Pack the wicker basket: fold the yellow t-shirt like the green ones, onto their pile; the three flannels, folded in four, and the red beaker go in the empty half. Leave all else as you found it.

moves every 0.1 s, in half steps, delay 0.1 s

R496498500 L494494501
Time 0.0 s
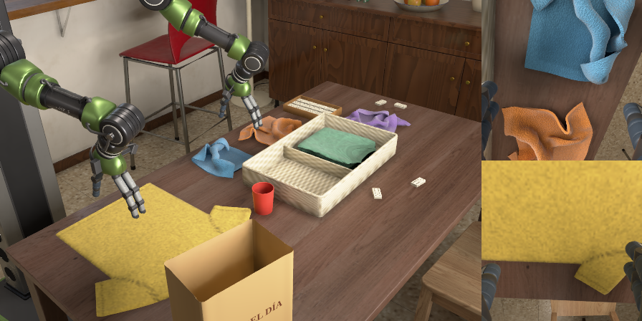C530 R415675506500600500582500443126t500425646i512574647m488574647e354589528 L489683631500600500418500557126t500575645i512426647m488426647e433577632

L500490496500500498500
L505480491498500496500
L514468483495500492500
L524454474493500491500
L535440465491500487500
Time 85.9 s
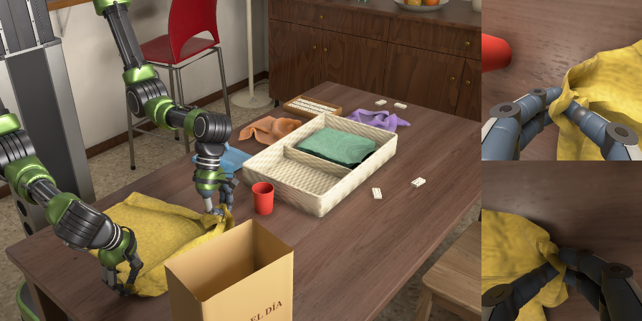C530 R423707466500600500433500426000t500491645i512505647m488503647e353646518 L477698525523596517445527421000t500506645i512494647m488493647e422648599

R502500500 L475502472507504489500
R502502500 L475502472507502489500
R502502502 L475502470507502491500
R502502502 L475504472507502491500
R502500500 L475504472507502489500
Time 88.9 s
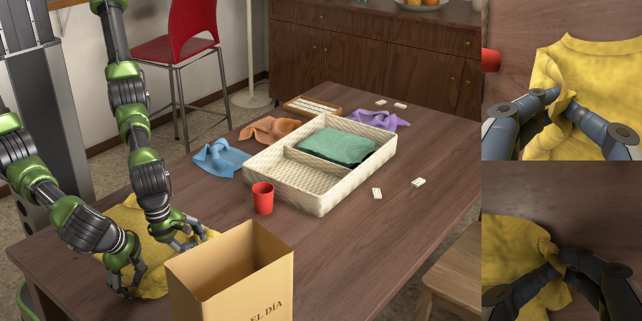C530 R425709466500600500433500426000t500491645i512505647m488503647e355645516 L461706505555575537455564438000t500507644i512493646m488492646e413637577

L496488500t500523502i500479501m500479501
L496488498t500512501i500488501m500488501
L496486498i500496500m500496500
L494484497t500499500
L494482497t500499500m500501500
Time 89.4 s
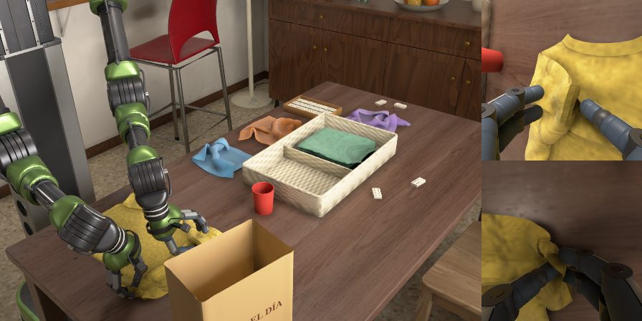C530 R425709466500600500433500426000t500491645i512505647m488503647e355645516 L460704504555575537454563438038t500528646i512473647m488473646e413637577

L494480497
L494476497
L494472497
L496464498
L498462500
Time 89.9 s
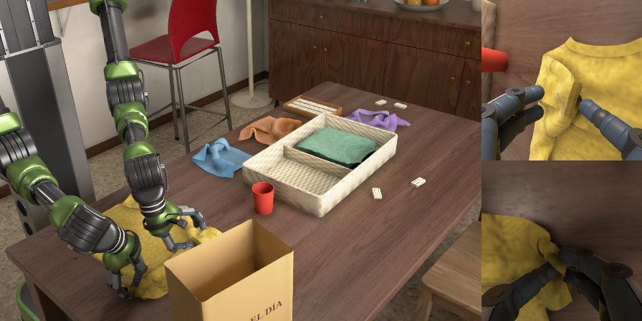C530 R425709466500600500433500426000t500491645i512505647m488503647e355645516 L459700503555575537454563438036t500527646i512474647m488474646e413637576

L500470502
hold
hold
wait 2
L500496500498496500500
L500494496492492503500
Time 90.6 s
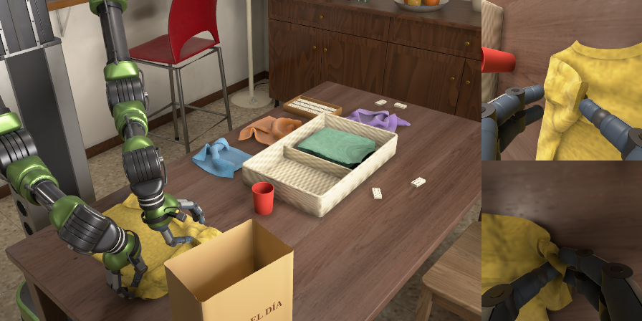C530 R425709466500600500433500426000t500491645i512505647m488503647e355645516 L459696503555575537455563438036t500527646i512474647m488474646e412637576

L501490490486488503500
L502488484478484506500
L506488481473480509500
L508488479469476509500
L508488479467474511500
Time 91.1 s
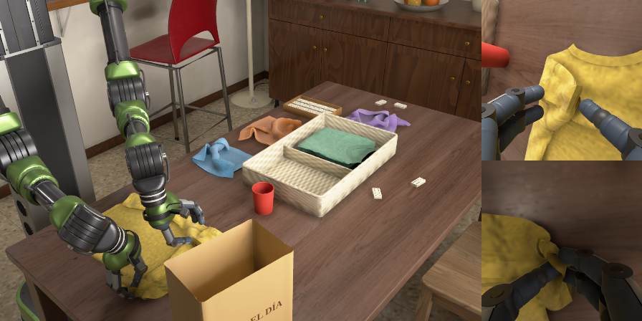C530 R425709466500600500433500426000t500491645i512505647m488503647e355645516 L459694500549580533458555428036t500527646i512474647m488474646e413637577

L508490477465474511500
L510490479465474511500
L510492481465474509500
L510494483465474509500
L511494485465474509500
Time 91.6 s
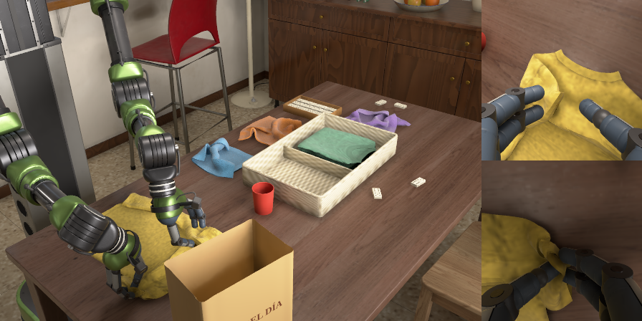C530 R425709466500600500433500426000t500491645i512505647m488503647e355645516 L461693495537590521470533411036t500527646i512474647m488474646e415639580

L513494487465474511500
L513496489467474511500
L515498491467474511500
L515498491467474511500
L515502493469472513500
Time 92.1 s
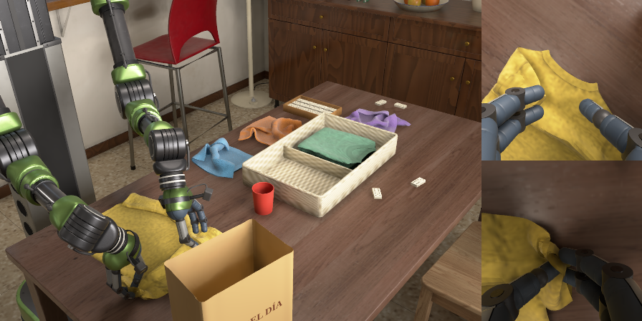C530 R425709466500600500433500426000t500491644i512505647m488503647e355645516 L463692491528596505486509401036t500527646i512474647m488474646e416642586

L520506494473470515500
L522516496478468518500
L524528496480466522500
L524536496482466522500
L522542498482466522500
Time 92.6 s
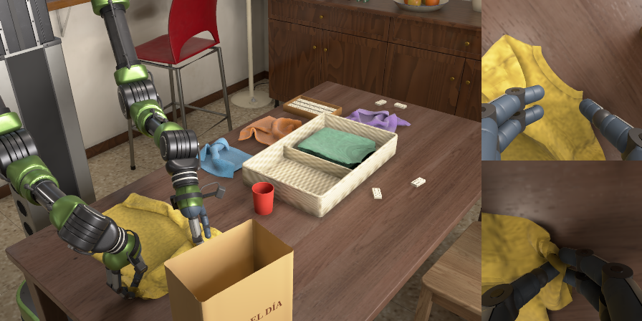C530 R425709466500600500433500426000t500491644i512505647m488503647e355645516 L467695489517598491508490401036t500527646i512474647m488474646e418644589

L514546499486472519500
L510548501487476515500
L506546501
L502544502494492505500
L500536502
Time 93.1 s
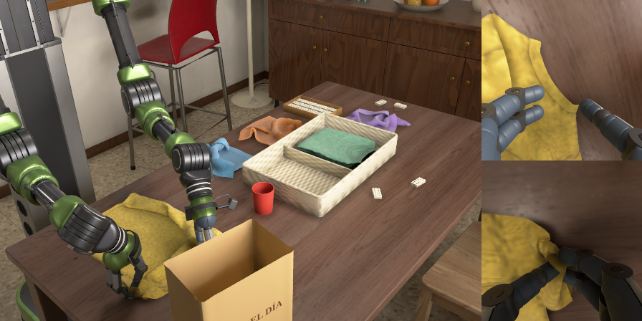C530 R425709466500600500433500426000t500491644i512505647m488503647e355645516 L470704488506599484529483406036t500527646i512474647m488474646e420644589

L500528502
L500516502500500500500
hold
hold
hold
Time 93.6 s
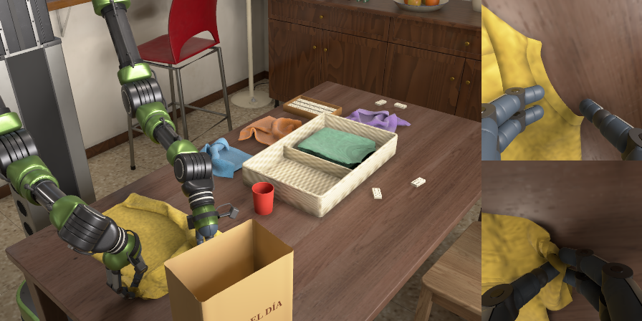C530 R425709466500600500433500426000t500491644i512505647m488503647e355645516 L470710488505598484530483406036t500527646i512474647m488474646e421643589

hold
L500498500
L502498498
L506498495
L507498493
L511498493
L511498491
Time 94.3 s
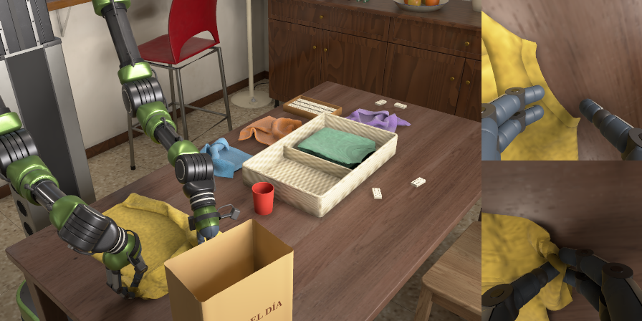C530 R425709466500600500433500426000t500491644i512505647m488503647e355645516 L471710487505598484530483406036t500527646i512474647m488474646e422642588

L513496491
L513498489
L515498491
L513498491
L513498491
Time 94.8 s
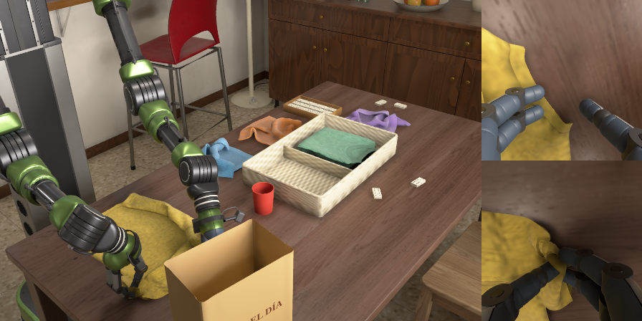C530 R425709466500600500433500426000t500492644i512505647m488503647e355645516 L474710484505598484530483406036t500527646i512474647m488474646e424639584

L511498491
L509498493
L506496495
L502498500
hold
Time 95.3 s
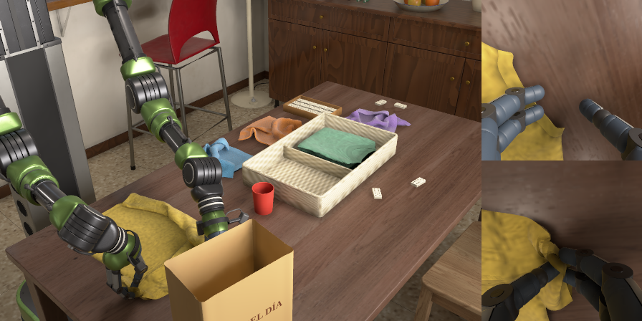C530 R425709466500600500433500426000t500492644i512505647m488503647e355645516 L476710483505598484530483406036t500527646i512474647m488474646e426636581

hold
L498484502t500499500
L494470505t500496499i500503500m500503500
L491450509t500499500i500501500m500499500
L485438515500504500500i500501500m500501500
L476434526504514498500
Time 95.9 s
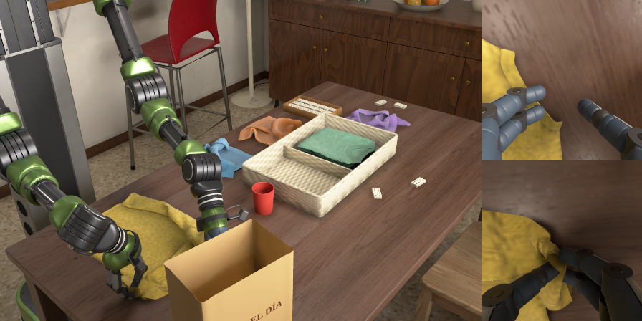C530 R425709466500600500433500426000t500492644i512505647m488503647e355645516 L476707483505598483530483406033t500525645i512475646m488475646e425637582

L465434537508526495500
L453438553511534493500
L442442564511538493500
L432450571512538495500
L427458575512538495500
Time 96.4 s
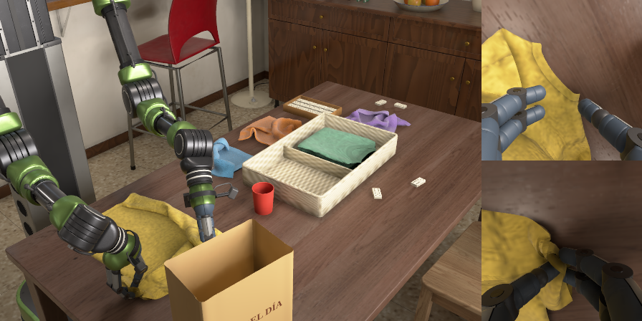C530 R425709466500600500433500426000t500492644i512505647m488503647e355645516 L468693492507599488511487401033t500526645i512475646m488475646e419646593

L423470574512538495500
L420480570512538495500
L415490562510536499500
L413496558508534501500
L409500557506532503500
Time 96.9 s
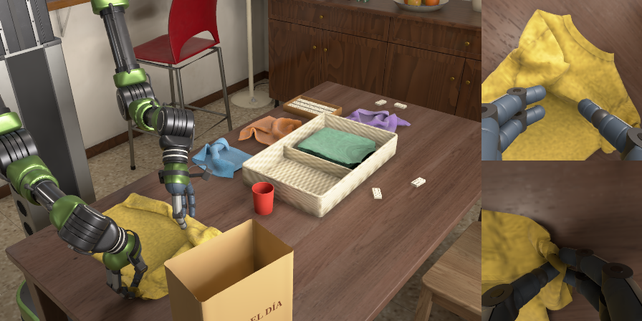C530 R425709466500600500433500426000t500492644i512505647m488503647e355645516 L452688506508599493484494401033t500526645i512475646m488475646e411652604

L405500555506532503500
L401500554507532505500
L398498550507532505500
L396500548507532505500
L396500546506532503500
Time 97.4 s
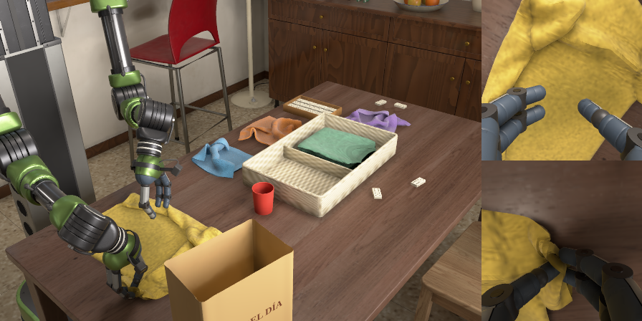C530 R425709466500600500433500426000t500492644i512505647m488503647e355645516 L434688516504600495465497406033t500526645i512475646m488475646e405656612

L396500546506532503500m500499500
L397500542507530505500
L399500538505528506500
L401500533504526504500
L400506525502520502500
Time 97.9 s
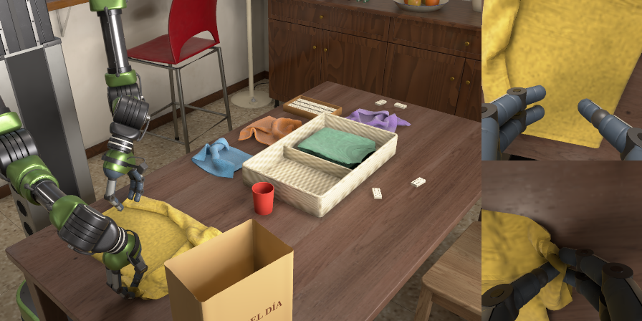C530 R425709466500600500433500426000t500492644i512505647m488503647e355645516 L413688525501600499445500416034t500526645i512475646m488475646e400658620

L399512517502516502500
L396520508500512502500
L396524500500510502500
L401528493500508502500
L411526490500506502500
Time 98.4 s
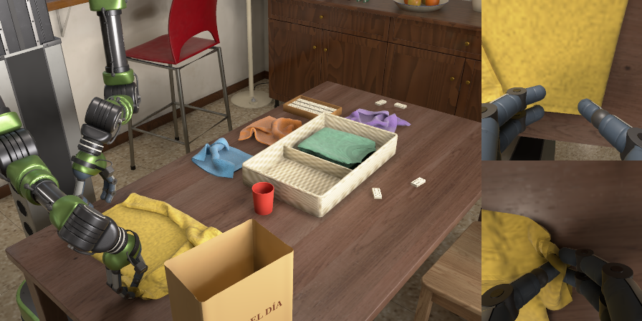C530 R425709466500600500433500426000t500492644i512505647m488503647e355645516 L390691528501600500435500424034t500526645i512475646m488475646e396658624

L429522491500506500500
L445516493
L467510495
hold
hold
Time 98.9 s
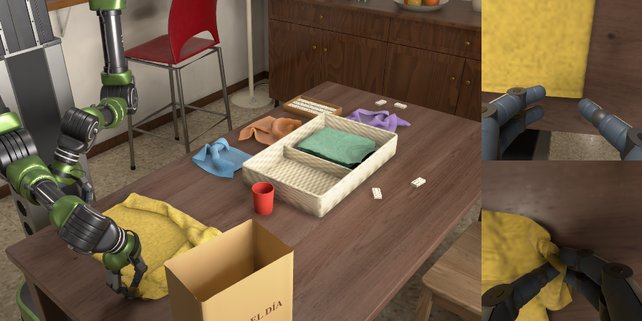C530 R425709466500600500433500426000t500492644i512505647m488503647e355645516 L378695526501600501433501426034t500526645i512475646m488475646e395658623

hold
hold
L498504502
L496508500
L496516498
L494522497
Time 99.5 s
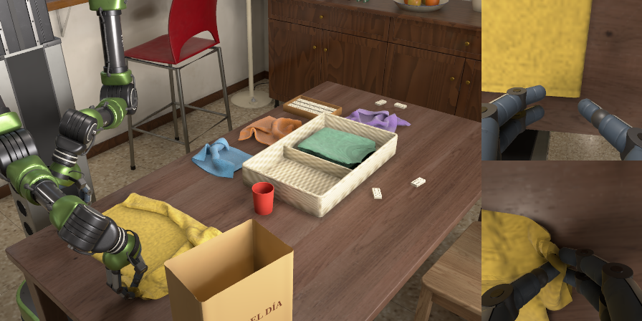C530 R425709466500600500433500426000t500492644i512505647m488503647e355645516 L378696526500600500433501426034t500526645i512475646m488475646e395658623

L494530497
L492534497502500498500
L494538497
L494538497
L496538498
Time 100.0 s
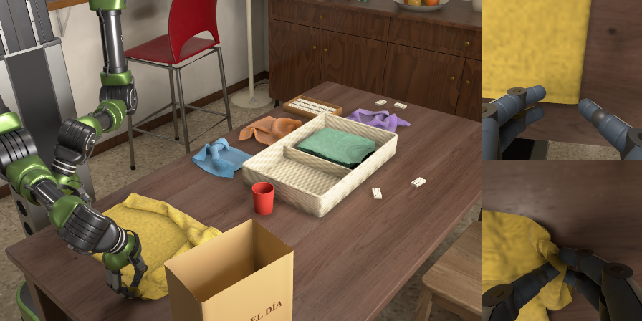C530 R425709466500600500433500426000t500492644i512505647m488503647e355645516 L376703525501600501433502426034t500526645i512475646m488475646e395658623

L498538500502500500500
L500536502
L500532502
L500524502
L498518502
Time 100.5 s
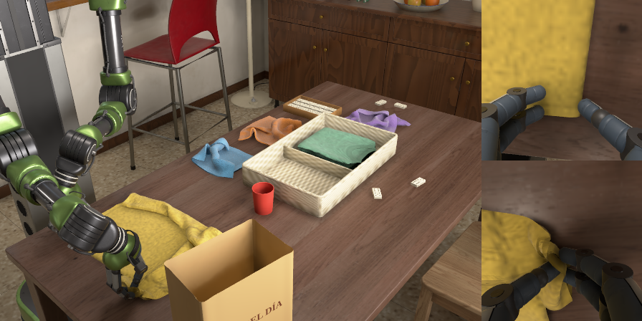C530 R425709466500600500433500426000t500492644i512505647m488503647e355645516 L376710525502600502433503426034t500526645i512475646m488475646e394658622

hold
hold
Lt500501500m500501500
L500504502
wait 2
L500504504t500496500i500504500m500505500
L503502506
L505502508t500496500i500504500
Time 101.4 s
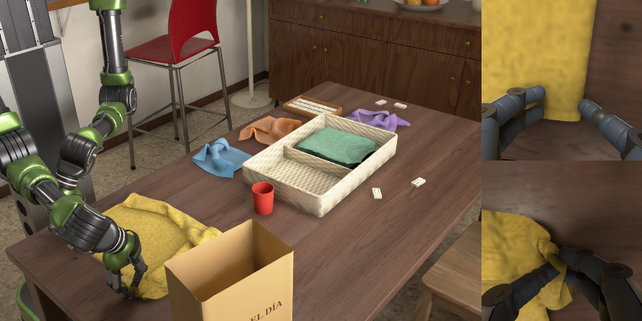C530 R425709466500600500433500426000t500492644i512505647m488503647e355645516 L376712525502600502433503426033t500525645i512475646m488475646e394658622

L505502510t500496500i500504500m500504500
L505502510t500496500i500504500m500504500
L505502510t500496500i500504500m500504500
L505502510t500496500i500504500m500504500
L505502510t500496501i500503501m500504501
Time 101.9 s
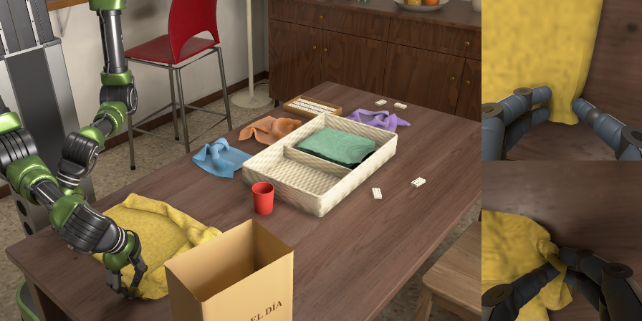C530 R425709466500600500433500426000t500492644i512505647m488503647e355645516 L377712526502600502433503426020t500519645i512482646m488482646e395658623

L505502510t500496501i500503501
L505502510t500495500i500504500m500504500
L505502510t500494499i500504500m500505500
L505502510t500494499i500504500m500505500
Lt500495500i500504501
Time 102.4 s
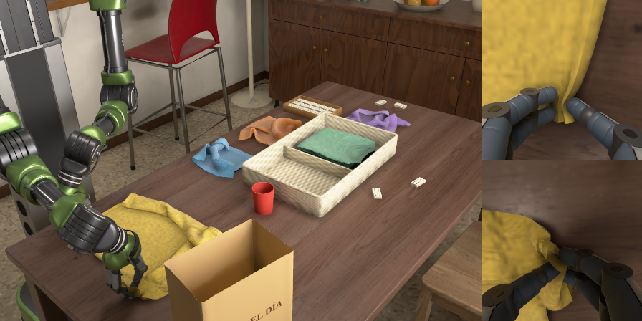C530 R425709466500600500433500426000t500492644i512505647m488503647e355645516 L378712527501600502433503426008t500513646i512488646m488488646e395659625

Lt500495500i500504500m500504500
L500502504t500495500i500504500m500505500
Lt500494499i500505500
Lt500498499i500505500m500506500
Li500506500m500506500
Lt500496499i500502499m500502499
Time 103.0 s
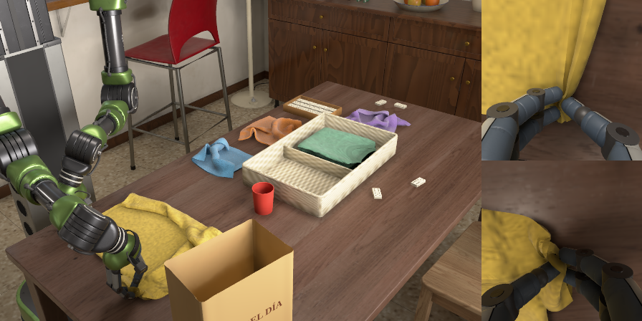C530 R425709466500600500433500426000t500492644i512505647m488503647e355645516 L379711527502600502433503426000t500509647i512493647m488493648e395659625

Lt500485493i500510495m500510495
Lt500474485i500518490m500518490
Lt500468479i500524486m500524486
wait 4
R500492502498500500500 L500500504498500500500
R500486504496500500500 L500496504496500502500
R503478508492500503500 L503490506494500505500
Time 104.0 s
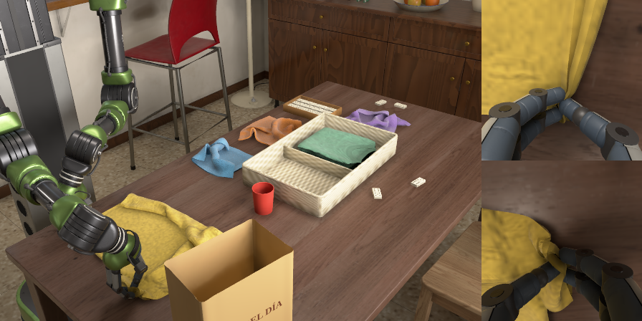C530 R425709466500600500433500426000t500492644i512505647m488503647e355645516 L379711527501600502433502426000t500506645i512495646m488495646e395659626

R505472512490502505500 L503484508493500507500
R510468517489502507500 L505480510491500509500
R512468521487500507500 L507478511489500509500
R516468525487500507500 L509480513489500509500
R519470528488500505500 L511480515489500509500
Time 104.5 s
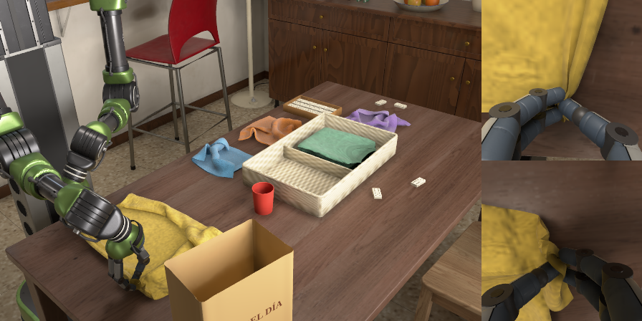C530 R427704467497600494432493427000t500492644i512505647m488503647e355646519 L379709528497600497433495426000t500505645i512495646m488495646e395659629

R521472530488500505500 L514484517489500509500
R521476530490500505500 L512486517491500507500
R514482523 L509490513
R507490513496500502500
hold
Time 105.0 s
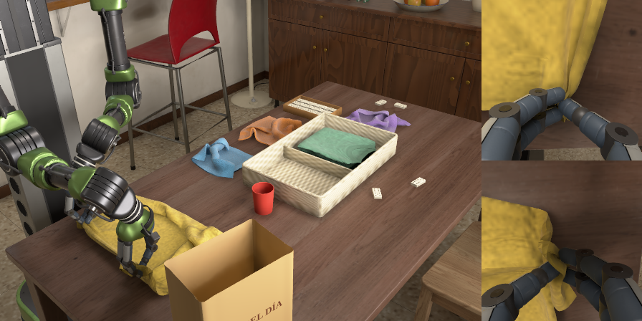C530 R431699473493599486433485427000t500492644i512505647m488503647e357647523 L382706531491599490433486427000t500505645i512495646m488495646e396659636

hold
hold
hold
hold
R507492513496500500500 L503496508496500502500
R516486523494500503500 L507492511494500505500
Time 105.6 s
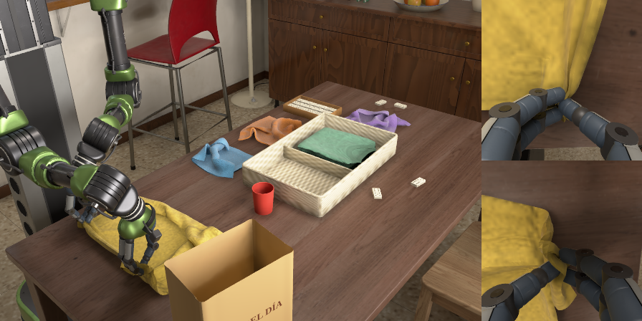C530 R431698473492599485433484427000t500492644i512505647m488503647e357647524 L382705531491599490433486427000t500505645i512495646m488495646e396659636

R523484532492500505500 L512490517493500507500
R523484536490500505500 L514490519493500507500
R523486536490500505500 L514490519493500507500
R524486538490500505500 L516492521493500507500
R525488536490500505500 L514494519493500507500
